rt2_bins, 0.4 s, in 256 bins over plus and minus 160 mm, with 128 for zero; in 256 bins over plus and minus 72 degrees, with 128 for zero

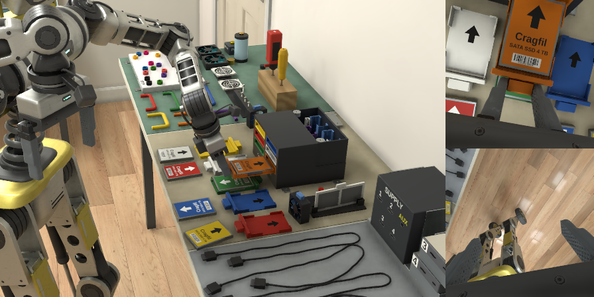R 290 -350 413, 0 0 -100, -29 -96 0, 110. L 414 229 60, 29 17 -94, 50 -86 0, 34. Base. Camera 744 -1128 931, -21 84 -50, 97 24 1

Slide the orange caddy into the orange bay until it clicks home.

0 128 128 128 128 128 128 0 157 145 128 128 128 128 203 128 128 128
